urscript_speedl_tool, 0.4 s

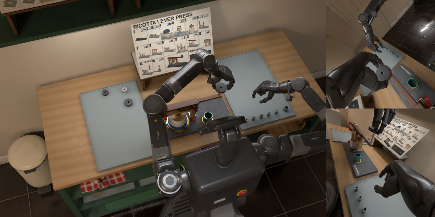R 499 1557 994, -36 93 -12, -82 -25 51, 15, tips 15 26 124, 15 69 125, 7 43 74, -10 41 66, -22 39 60. L 296 1445 991, -2 100 0, -100 -2 -3, 48, tips 15 -14 124, 24 -77 125, 6 -76 125, -10 -42 56, -22 -42 51. Base. Camera 1708, 1 86 51, 100 -1 0

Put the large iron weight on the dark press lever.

speedl(in_tool([0.000, 0.000, 0.000, 0.00, 0.00, 0.00]), a=5) # right
rq_move(215) # right
set_thumb([0.000, 0.000, 0.000]) # right
set_index([0.000, 0.000, 0.000]) # right
set_middle([0.000, 0.000, 0.000]) # right
set_ring([0.000, 0.000, 0.000]) # right
set_little([0.000, 0.000, 0.000]) # right
speedl(in_tool([-0.002, -0.001, 0.022, -0.02, -0.01, 0.00]), a=5) # left
rq_move(168) # left
set_thumb([0.000, 0.000, 0.000]) # left
set_index([0.000, 0.000, 0.000]) # left
set_middle([0.000, 0.000, 0.000]) # left
set_ring([0.000, 0.000, 0.000]) # left
set_little([0.000, 0.000, 0.000]) # left
set_base([0.000, 0.000, 0.000])
